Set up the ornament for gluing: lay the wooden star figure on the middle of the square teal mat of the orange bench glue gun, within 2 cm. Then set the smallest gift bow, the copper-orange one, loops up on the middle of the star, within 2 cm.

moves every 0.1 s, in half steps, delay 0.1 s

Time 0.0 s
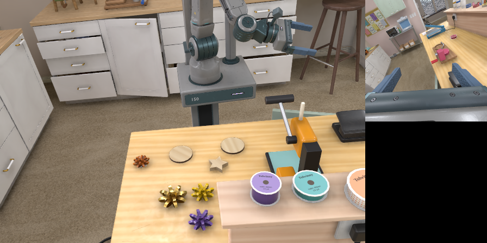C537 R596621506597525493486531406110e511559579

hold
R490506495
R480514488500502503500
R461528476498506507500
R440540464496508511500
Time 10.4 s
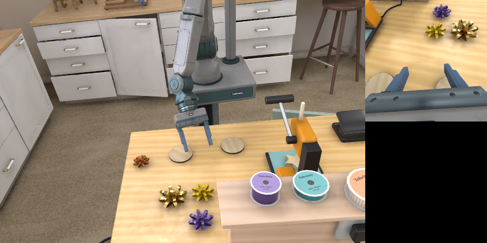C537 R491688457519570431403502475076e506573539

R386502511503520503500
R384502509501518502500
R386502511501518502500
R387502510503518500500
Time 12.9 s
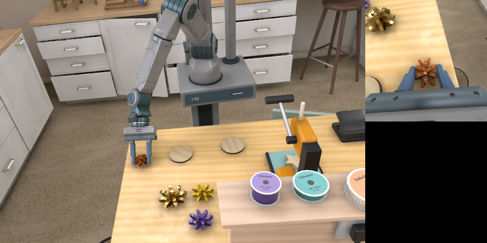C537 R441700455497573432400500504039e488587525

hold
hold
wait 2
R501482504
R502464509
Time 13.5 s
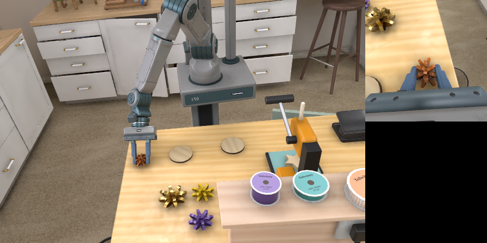C537 R441700455497573432400500504036e488587525

R513444512500498500500
R532440512500496500500
R566456507499492498500
R597480499497490500500
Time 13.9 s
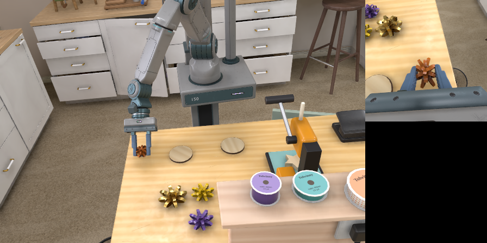C537 R443692456498573432400500503036e490580532

R613496493497488500500
R614500492497488500500
R614502492496486498500
R614504492496486498500
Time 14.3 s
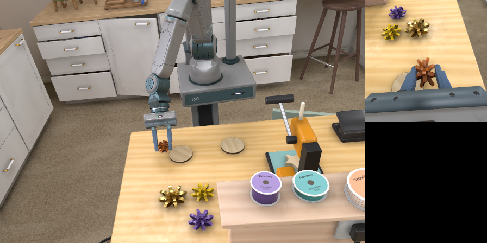C537 R466688456504572430400500495036e499575537

R615502493496488498500
R617500492497488500500
R617502492497488500500
R614502492496486498500
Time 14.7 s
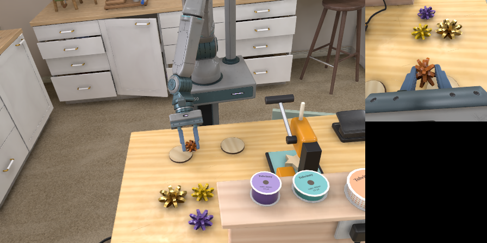C537 R490688454511570429401500485036e508574539

R613502493496486498500
R613502493496488498500
R615502493496488498500
R615502493497488500500
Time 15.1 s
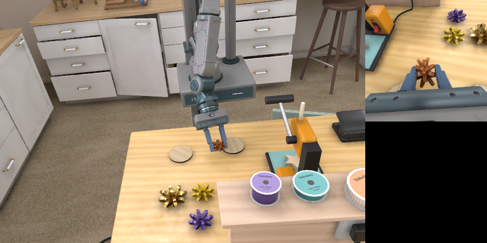C537 R511688453517568429403501477036e518574540

R614500492497486500500
R615500493496486498500
R615500493496488498500
R613502493496488498500
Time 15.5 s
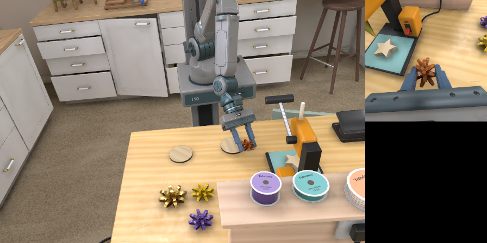C537 R535689451524566429405500468036e528576540

R605502494497488500500e566520509
R595502495497490500500e571522516
R575500496497492500500e558518516
R547500497497494500500e535512507
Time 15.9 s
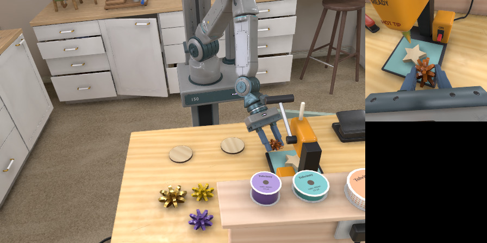C537 R557689450530564430408500460036e541580542

R520498499e515506503
hold
R501500502
R500500500
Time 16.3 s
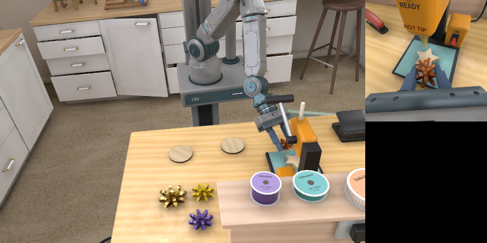C537 R566689450533563430410500457036e546581544

R500500497
R505502488
R510502475
R517504462
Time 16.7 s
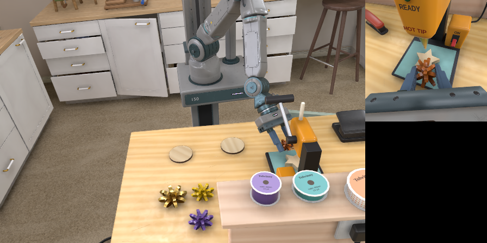C537 R567689448533563430410500457036e546582543

R519504455500502497500
R516508460
R511508472
R504506486
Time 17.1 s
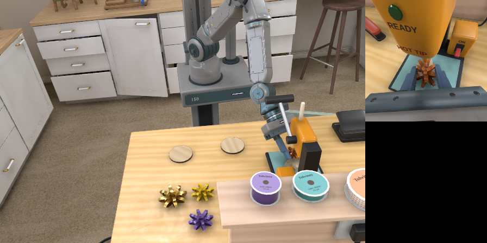C537 R571691440533563430409501458036e547585538

hold
hold
hold
R500500500500500500534
hold
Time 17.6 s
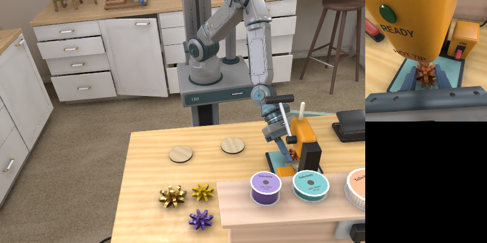C537 R571691439533563430409501458036e547587537

hold
hold
R497496508
R490490522
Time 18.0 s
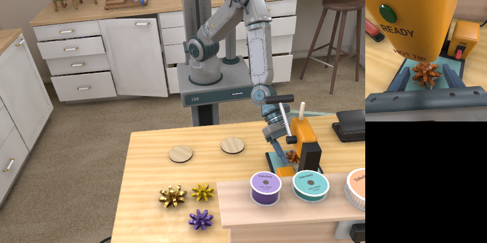C537 R571691439533563430409501458070e547587537

R481478540
R473468557
R468458567
R467452573
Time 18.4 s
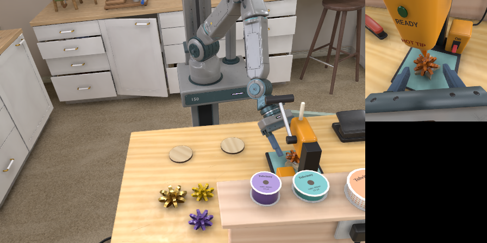C537 R568687446533563430409501458070e545581543

R471456562
R478466545
R487480524
R495492510
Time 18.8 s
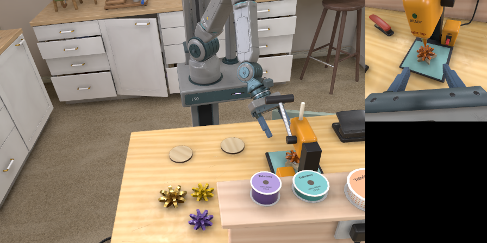C537 R562679458533563429409501458070e538572554

hold
R500502500
hold
hold
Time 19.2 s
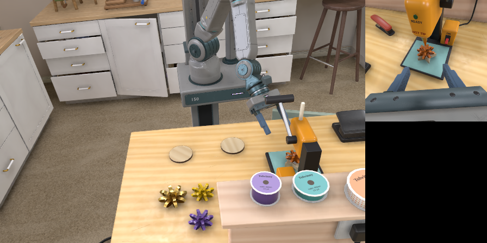C537 R561677460533563430409501458070e537571555

hold
hold
hold
hold
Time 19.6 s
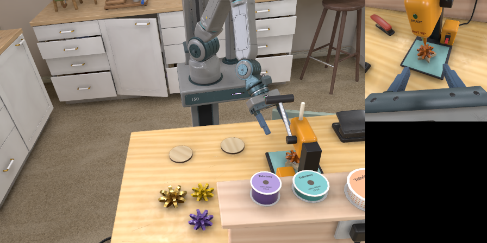C537 R561678460533563430409501458070e537571555

hold
hold
hold
hold
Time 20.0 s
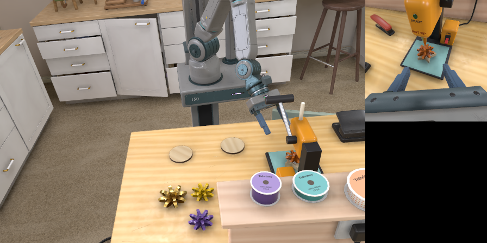C537 R561678460533563430409501458070e537571555

done
